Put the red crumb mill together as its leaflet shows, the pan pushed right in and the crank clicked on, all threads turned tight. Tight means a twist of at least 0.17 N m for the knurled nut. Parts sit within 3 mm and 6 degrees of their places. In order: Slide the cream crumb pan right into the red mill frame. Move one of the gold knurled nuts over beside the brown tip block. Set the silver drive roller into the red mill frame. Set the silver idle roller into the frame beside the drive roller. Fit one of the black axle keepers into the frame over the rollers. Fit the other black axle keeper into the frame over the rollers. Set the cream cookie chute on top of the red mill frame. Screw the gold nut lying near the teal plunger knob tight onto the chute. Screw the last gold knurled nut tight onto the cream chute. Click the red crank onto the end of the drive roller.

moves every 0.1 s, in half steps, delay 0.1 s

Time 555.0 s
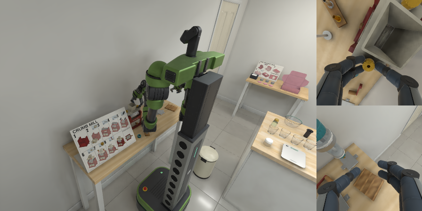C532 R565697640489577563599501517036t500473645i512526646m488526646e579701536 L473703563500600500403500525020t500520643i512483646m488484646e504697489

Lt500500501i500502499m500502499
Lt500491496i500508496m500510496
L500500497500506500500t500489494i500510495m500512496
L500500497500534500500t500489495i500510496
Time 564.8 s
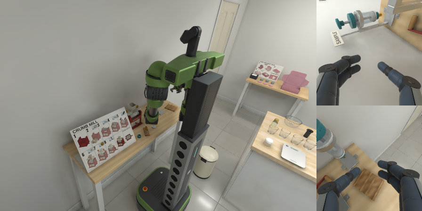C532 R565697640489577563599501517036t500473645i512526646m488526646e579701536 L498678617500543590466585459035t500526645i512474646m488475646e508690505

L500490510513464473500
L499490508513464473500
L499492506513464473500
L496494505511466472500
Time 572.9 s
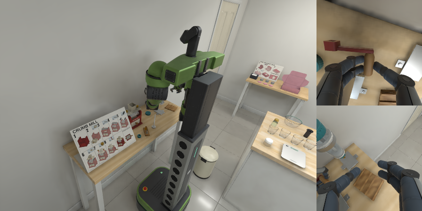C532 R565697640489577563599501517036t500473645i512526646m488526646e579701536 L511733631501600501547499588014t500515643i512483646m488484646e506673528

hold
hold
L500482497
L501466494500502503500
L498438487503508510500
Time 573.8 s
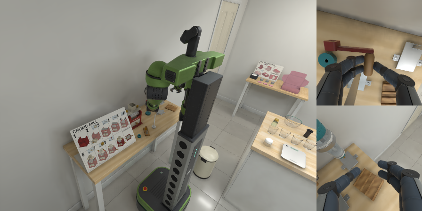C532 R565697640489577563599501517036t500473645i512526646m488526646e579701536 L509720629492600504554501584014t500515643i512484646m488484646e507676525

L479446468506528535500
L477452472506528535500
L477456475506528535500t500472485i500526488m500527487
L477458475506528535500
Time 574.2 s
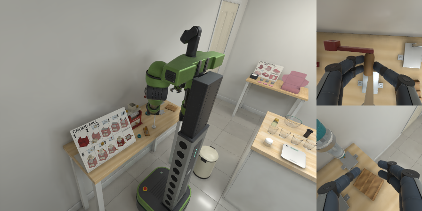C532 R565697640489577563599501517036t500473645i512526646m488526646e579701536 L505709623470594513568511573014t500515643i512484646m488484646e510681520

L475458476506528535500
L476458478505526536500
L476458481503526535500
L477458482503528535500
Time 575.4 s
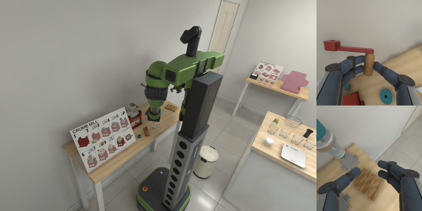C532 R565697640489577563599501517036t500473645i512526646m488526646e579701536 L492687616435560547576555535014t500515643i512484646m488484646e512688509

L488460491499528536500
L488462491498528534500
L491462492498528534500
L491464492496528535500
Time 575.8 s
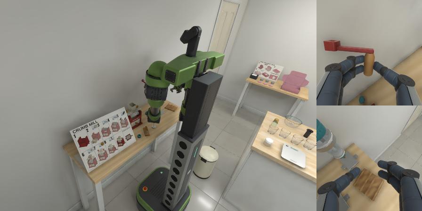C532 R565697640489577563599501517036t500473645i512526646m488526646e579701536 L490680616433546558567571522014t500515643i512484646m488484646e512689507

L494464492496528535500
L495466494493528535500
L499468496493528535500
L499470496493528535500t500473486
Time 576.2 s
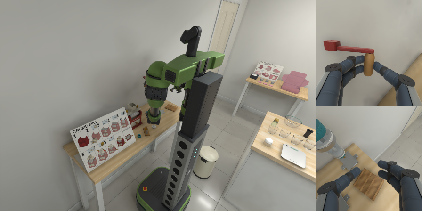C532 R565697640489577563599501517036t500473645i512526646m488526646e579701536 L488674615436533569553584509014t500515643i512484646m488484646e512690505

L501472494493528535500
L501474494492528533500
L504474495491528534500
L505476496491528534500
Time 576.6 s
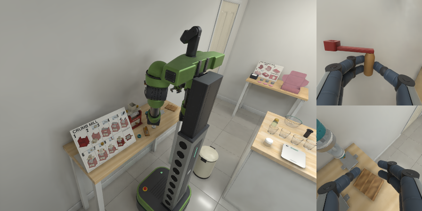C532 R565697640489577563599501517036t500473645i512526646m488526646e579701536 L489669615443524578535594497014t500515643i512484646m488484646e511691503

L506478495489528533500
L506482495489528533500
L506484495488528534500
L508488494488528534500
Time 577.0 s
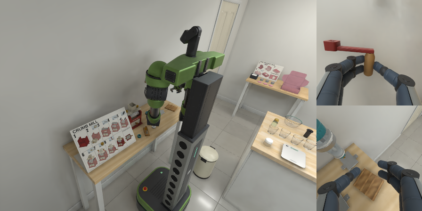C532 R565697640489577563599501517036t500473645i512526646m488526646e579701536 L490665615453518586513598487014t500515643i512484646m488484646e511692502

L508488494487528532500
L508492494487528532500
L509494496487526532500
L511496494485526534500
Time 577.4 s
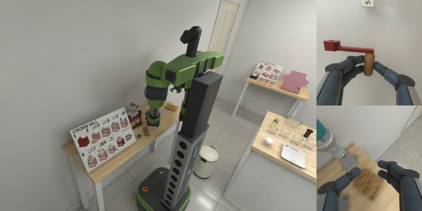C532 R565697640489577563599501517036t500473645i512526646m488526646e579701536 L492664615465517592490597478014t500515643i512484646m488484646e511692501

L511498494484526532500
L510500493484528532500
L510502493484528532500
L508504491484526532500
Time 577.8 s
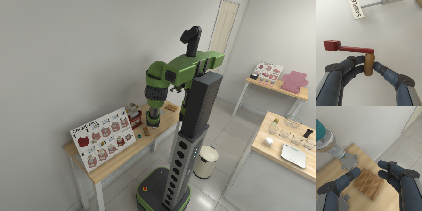C532 R565697640489577563599501517036t500473645i512526646m488526646e579701536 L493664615475519595470592474014t500515643i512484646m488484646e510693500

L508506491483526530500
L507510492481526532500
L506512491481526532500
L504514489481526532500
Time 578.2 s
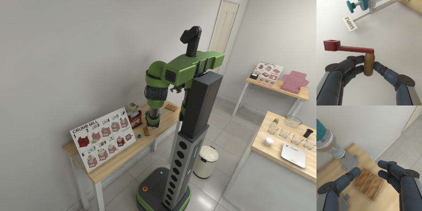C532 R565697640489577563599501517036t500473645i512526646m488526646e579701536 L495665614488527596445579471014t500515643i512484646m488484646e510693500

L504514489480526530500
L503514488478524531500
L503516488478524531500
L502518486478524531500
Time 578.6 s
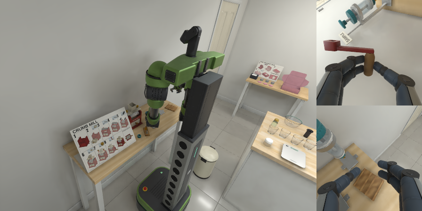C532 R565697640489577563599501517036t500473645i512526646m488526646e579701536 L496668612496536593429565472014t500515643i512484646m488484646e510693500

L502520486480526530500t500473486i500526487m500527486
L499522486478524531500
L498522484477524530500
L497522482477524530500
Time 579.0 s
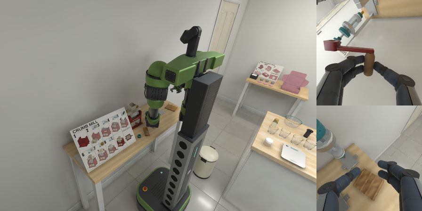C532 R565697640489577563599501517036t500473645i512526646m488526646e579701536 L496672610502547588415547477014t500515643i512484646m488484646e510693499

L495522484477524530500
L494524482475524531500
L494526482475524531500
L491526482475524531500
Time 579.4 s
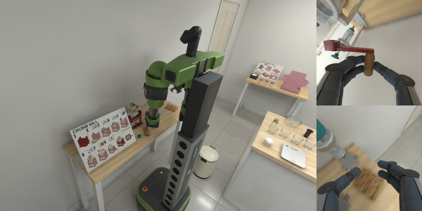C532 R565697640489577563599501517036t500473645i512526646m488526646e579701536 L496677608505560580405527485014t500515643i512484646m488484646e509693499

L491526482477522530500
L490524480476522528500
L490524480474522529500
L487524480475522531500
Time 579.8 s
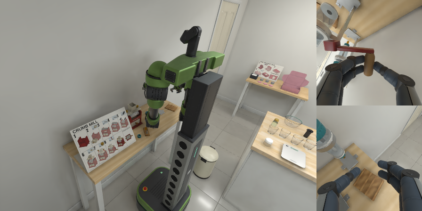C532 R565697640489577563599501517036t500473645i512526646m488526646e579701536 L494683604503574568400505499014t500515643i512484646m488484646e509694498

L487526480475522531500
L484526479474522529500
L484526479474522529500
L484526479475522531500
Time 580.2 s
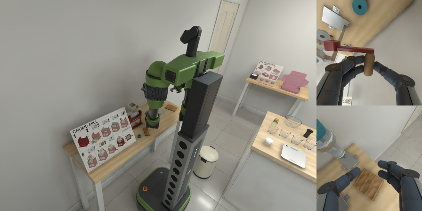C532 R565697640489577563599501517036t500473645i512526646m488526646e579701536 L491688601497583555402487513014t500515643i512484646m488484646e510694497

L484526479475522531500
L483528478475522531500
L482528476475522531500
L482530476475522531500
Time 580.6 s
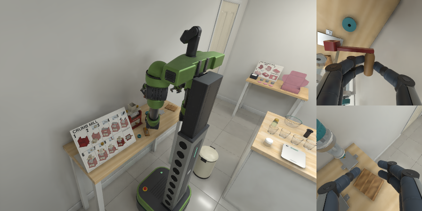C532 R565697640489577563599501517036t500473645i512526646m488526646e579701536 L488692598488589545407474527014t500515643i512484646m488484646e510695496

L482532476475522531500
L481536472475522531500
L478542467478522531500
L473550460481520529500
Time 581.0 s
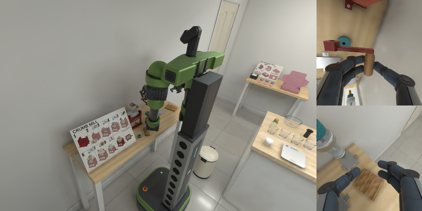C532 R565697640489577563599501517036t500473645i512526646m488526646e579701536 L484699593475591532420461546014t500515643i512484646m488484646e510697490

L470554453485518524500
L477540462491512514500
hold
hold
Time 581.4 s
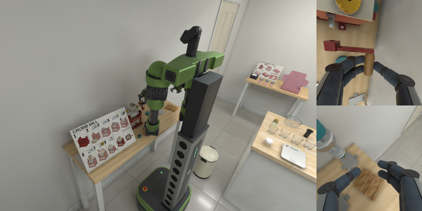C532 R565697640489577563599501517036t500473645i512526646m488526646e579701536 L479707587466590528430456556014t500515643i512484646m488484646e510699482

hold
hold
hold
L496504491
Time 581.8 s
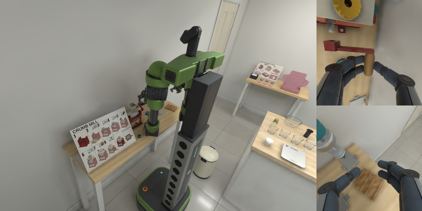C532 R565697640489577563599501517036t500473645i512526646m488526646e579701536 L479708587466590528431456557014t500515643i512484646m488484646e509699481

L492510486498500501500
L492508486
hold
L499500496
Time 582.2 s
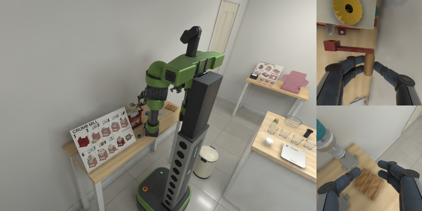C532 R565697640489577563599501517036t500473645i512526646m488526646e579701536 L478709585465590527431456557014t500515643i512484646m488484646e509699480

Lt500474487
hold
hold
hold
L500498493502500503500
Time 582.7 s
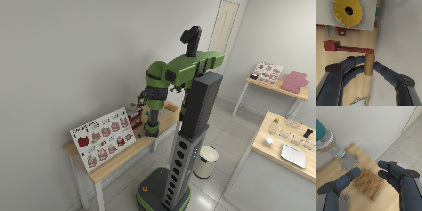C532 R565697640489577563599501517036t500473645i512526646m488526646e579701536 L478709585465590527431456557014t500516644i512484645m488485646e509699480

L499496488502498506500
L496496485502498506500
L492496483
L490498483
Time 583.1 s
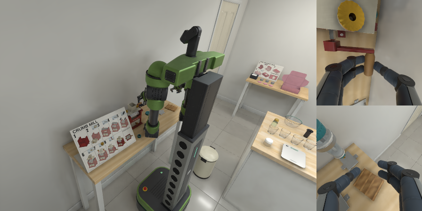C532 R565697640489577563599501517036t500473645i512526646m488526646e579701536 L477709583462588528432453556014t500516644i512484645m488485646e509700477

L487498482
L488500481
L490500480
L491500482
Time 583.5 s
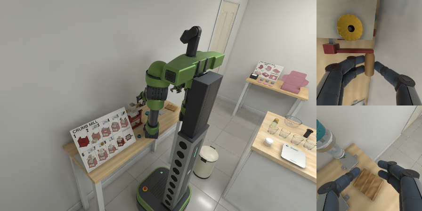C532 R565697640489577563599501517036t500473645i512526646m488526646e579701536 L475709582462588528432453556014t500517644i512484645m488487645e509700476

L494500482
L495500484t500471485m500522488
hold
hold
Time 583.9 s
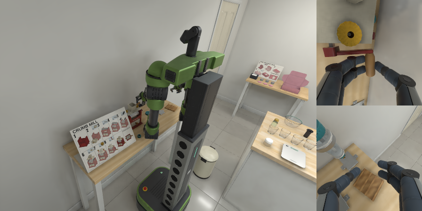C532 R565697640489577563599501517036t500473645i512526646m488526646e579701536 L474709581462588529431453555014t500518645i512485645m488488644e509700475

hold
L502502489497504502500
L503502490
L504504492495508504500
L506504495492510503500
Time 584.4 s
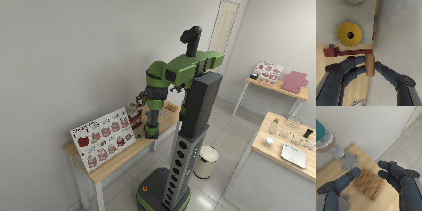C532 R565697640489577563599501517036t500473645i512526646m488526646e579701536 L474709581462588529432452556014t500518645i512485645m488488644e509700474

L508504497491512504500
L509504498492514506500
L509502498492514506500
L509502498492514506500t500470485m500521490
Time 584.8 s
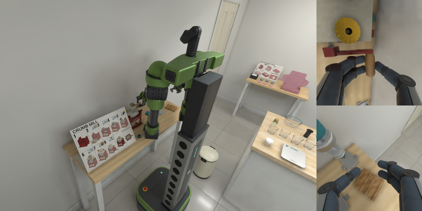C532 R565697640489577563599501517036t500473645i512526646m488526646e579701536 L475709582461588528436452561014t500518644i512485645m488488644e509700475

hold
L505500496495508504500
hold
L501500494
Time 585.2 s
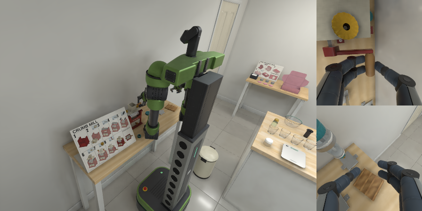C532 R565697640489577563599501517036t500473645i512526646m488526646e579701536 L477709582461588528441453566014t500518644i512485645m488488645e509700474

hold
hold
L499498496
L500498497
hold
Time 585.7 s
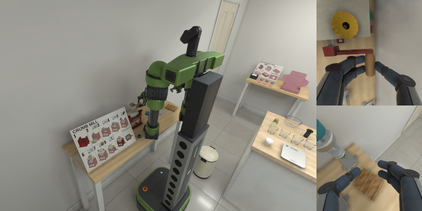C532 R565697640489577563599501517036t500473645i512526646m488526646e579701536 L477709582461588528442453566014t500517644i512485645m488488645e509700474

hold
L500498497
hold
L498498494
L497498492
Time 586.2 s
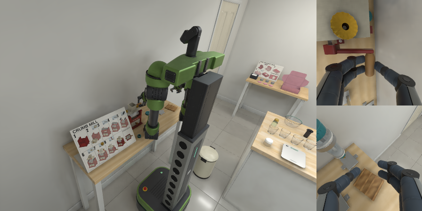C532 R565697640489577563599501517036t500473645i512526646m488526646e579701536 L477710582460588528443453567014t500517644i512485645m488487645e509700474

L496498491
L496498491
L497498492
L498498494
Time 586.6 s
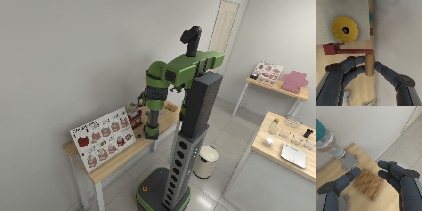C532 R565697640489577563599501517036t500473645i512526646m488526646e579701536 L476710582460588528443453567014t500517644i512485645m488487645e509700474

hold
hold
L498498494
hold
L496498491
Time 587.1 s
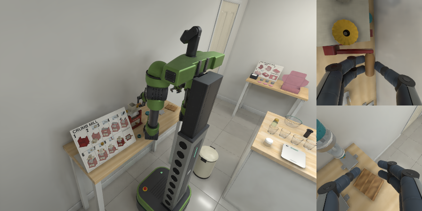C532 R565697640489577563599501517036t500473645i512526646m488526646e579701536 L476709581461588528442453567014t500517644i512484645m488487645e509700473

L494498489
L494498489
L496498491
hold
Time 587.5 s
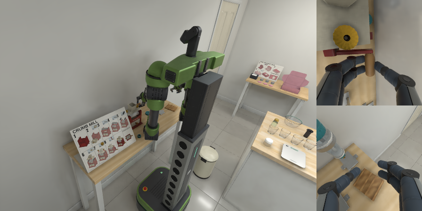C532 R565697640489577563599501517036t500473645i512526646m488526646e579701536 L475709580461588528442453566014t500517644i512484645m488487645e509701472

hold
L500500493t500477490i500520491m500516493
Lt500492497i500507498m500506498
Lt500501500i500499500m500499500
Lt500502500i500498500m500498500
Lt500502500i500497500m500497500
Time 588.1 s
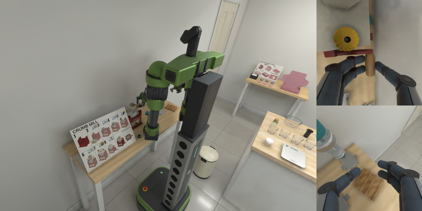C532 R565697640489577563599501517036t500473645i512526646m488526646e579701536 L475710580460588528442453567018t500520645i512483646m488486645e509701472

Lt500503500i500496500m500496500
Lt500506500i500494500m500491501
L502498499t500505500
Li500496501m500493501
